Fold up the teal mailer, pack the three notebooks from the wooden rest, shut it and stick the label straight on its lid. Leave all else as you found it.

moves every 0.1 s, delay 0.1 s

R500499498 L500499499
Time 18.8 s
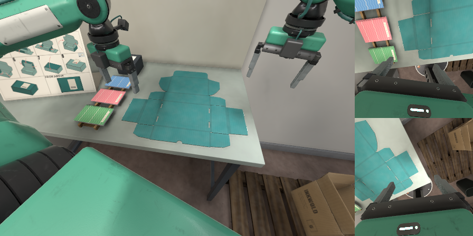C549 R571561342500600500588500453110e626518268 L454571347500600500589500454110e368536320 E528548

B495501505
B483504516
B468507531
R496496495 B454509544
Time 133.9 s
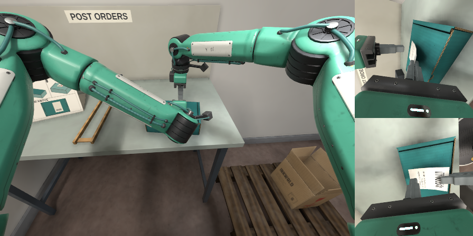C542 R504593387501600500492500400000e571523324 L500593367493544590497590456000e426520325 E501541

R501507498 L501508496
R500502499 L500504498
R500505498
R500508499
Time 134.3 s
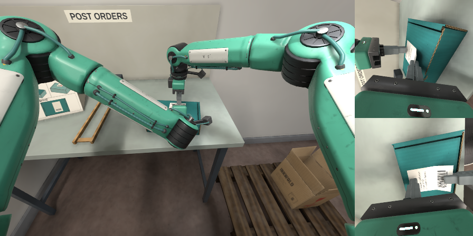C541 R504597386500600500492500400000e571524325 L500596367493543590497590456000e426522325 E501541

R501508499 L500498499500500500514
L500496499
L500495498
L499495492
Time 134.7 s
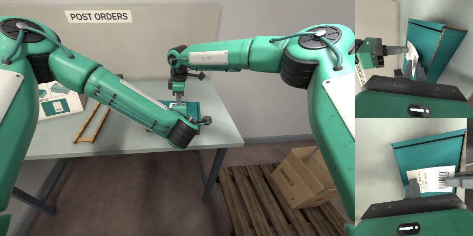C541 R504598387500600500492500400000e571525325 L500595367493543590497590457014e426522326 E501541

L498493484
L498490476
R500505499 L495487472499500501514e498489495
R500500498 L479484477495500501500e477484488
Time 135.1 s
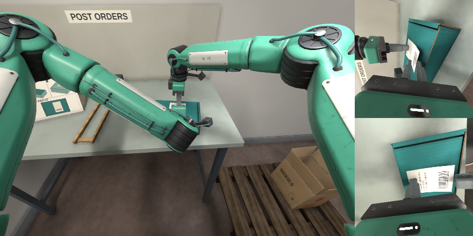C541 R504598387500600500492500400000e571525325 L499592361493543590497590456014e425520325 E501541

R500495496 L462480484491500501517e451482480
R499493486 L449478489488500501500e434483472
R498493476 L446476488487500501516e429485465
R499502479 L447476489487500500500e429491460
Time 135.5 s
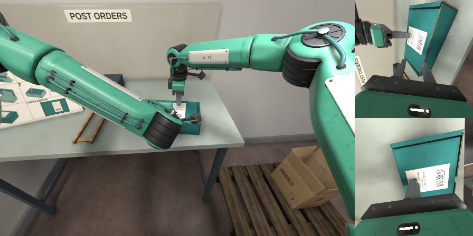C542 R503597383500600500492500400000e574521323 L483584353493555583495583444053e402511312 E501541

R500511490 L448477494487501500515e429499455
R501511498 L448479502486502499500e431507452
L449480508485503498514e439515453
R501499499 L450480514484503496500e448520457
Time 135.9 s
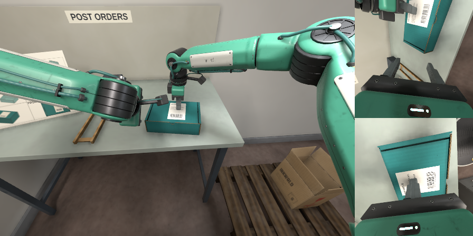C541 R503598380500600501492501400000e575522324 L461575352495570571494571429085e373513293 E501541

R500493496 L451481516484504496511e458521463
R500492486 L455482516486504497500e470518472
R500494477 L463484512488504497500e481514481
R501503481 L479490506
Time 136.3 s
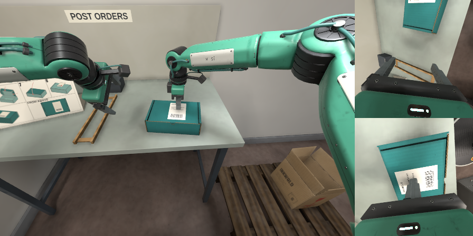C542 R503597376500600500492500400000e577519322 L441568358503585553494553416100e360521279 E501541

R501510491 L494495501498501500500
R501511497 L500499500
R501504499
R501498498
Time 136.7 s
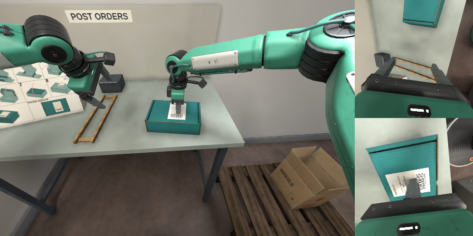C541 R503599373500600501492501400000e577519323 L437566359505587550493550414100e358521279 E501541

R500493495
R500491485
R500494476 L502498498
R500503480
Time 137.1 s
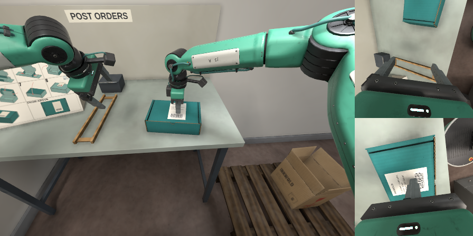C542 R503597369500600500492500400000e579517321 L437567359504587550493550414100e359521279 E501541

R500511490
R500511498
hold
hold
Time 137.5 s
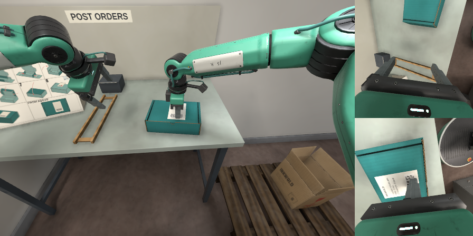C541 R502599365500600500492500400000e580517321 L437566359504587550493550414100e358521279 E501541

hold
hold
L502499500
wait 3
R502486499e500493497
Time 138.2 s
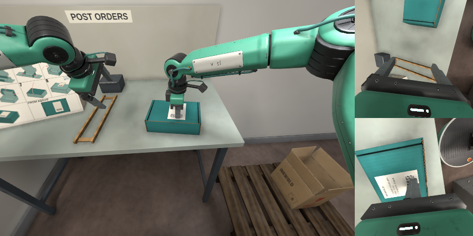C541 R502599365500600500492500400000e579517322 L437566360504587550493550414100e359521280 E501541

R506469498500500500525e504485492
R519458495e518480486 L501499499
R535461489500500500540e532483483
R546466487500500500527e540485480
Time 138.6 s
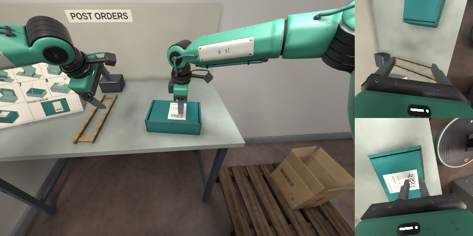C541 R507587364500600500492500400035e583512318 L437567359504587550493550414100e359521279 E501541

R548472487500500500534e541489479
R548475488e540492478
R547475487499500500527e539494477
R543476488e535495477
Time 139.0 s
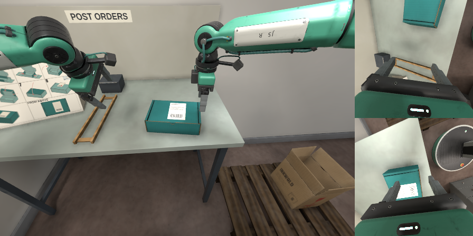C541 R529574358500600500492500400099e605505306 L437567359504587550493550414100e359521279 E501541

R538479489
R524487493
hold
R500499499
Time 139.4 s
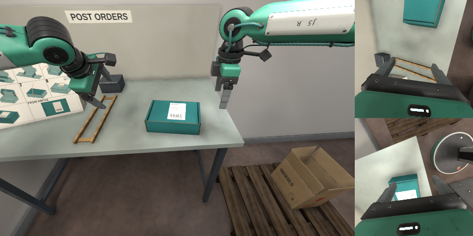C541 R539569356499600500492500400100e613505300 L437567360504587550493550414100e358521280 E501541

hold
hold
hold
hold
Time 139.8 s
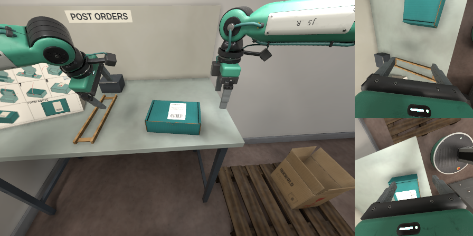C541 R539569355500600500492500400100e613505300 L437567360504587550493550414100e359521279 E501541

hold
hold
hold
hold
